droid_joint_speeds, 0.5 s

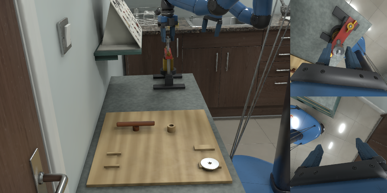R joints 46 -10 126 7 -111 90, 307 -412 1031, 15 1 -99, 72 -69 11, 94. L joints -39 39 62 0 -101 162, 528 -149 1050, 0 0 -100, -84 -55 0, 40. Torso joints 841. Base. Camera 335 1395 1408, 19 -89 -40, -98 -19 -4

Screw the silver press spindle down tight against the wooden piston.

[0.00, 0.00, 0.00, 0.00, 0.00, 0.00, 0.00, 0.00, 0.00, 0.00, 0.00, 0.00, 0.16, 0.78, 0.000, 0.000, 0.000, 0.000]
